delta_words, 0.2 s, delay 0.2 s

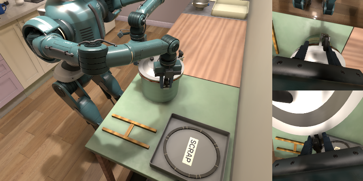R 108 566 608, 0 100 -1, 100 0 7, 29. L -16 536 777, 0 100 1, 48 0 87, 51. Base. Camera 1486, -4 70 71, 100 5 0

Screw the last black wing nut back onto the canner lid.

R right 0 close 29 L left 19 near 27 tipaway 0 close 1 B500500500
